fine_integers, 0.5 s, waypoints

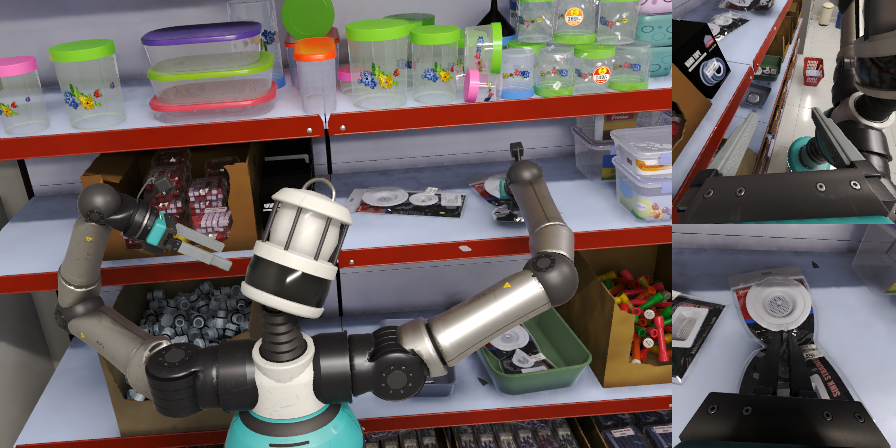R 496 -512 1131, 79 -17 -59, -20 -98 1, 10. L 194 114 1210, 18 -79 -59, -96 -28 8, 80. Camera -871 -99 1768, 90 0 -43, -3 -100 -7
49557,-51191,113098,27015,-2611,13743,1010,19381,11432,121019,19225,-13884,8993,8000

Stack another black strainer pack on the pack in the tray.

49056,-51241,117643,27112,-2635,13628,559,19493,11357,121009,19233,-13884,8978,8000
